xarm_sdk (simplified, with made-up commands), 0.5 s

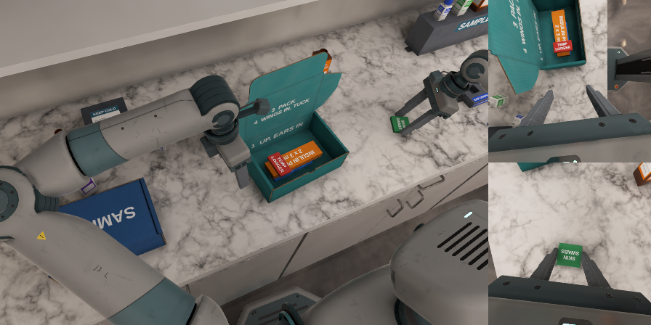R 525 -466 17, 13 32 -94, 93 -37 0, 59. L 465 121 161, 3 -17 -98, -99 -17 0, 83. Base. Camera 86 277 872, 46 -22 -86, -35 -94 5
right.set_servo_cartesian([525.3, -465.7, 16.6, 179.9, -20.1, 68.3])
right.set_gripper_position(391)
left.set_servo_cartesian([464.7, 120.7, 161.5, -180.0, -10.2, -80.3])
left.set_gripper_position(553)
base.move(0.0, 0.0, 0.0)

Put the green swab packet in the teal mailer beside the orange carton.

right.set_servo_cartesian([524.8, -465.3, 41.6, 179.9, -20.1, 68.3])
right.set_gripper_position(369)
base.move(0.1, 0.0, 0.0)
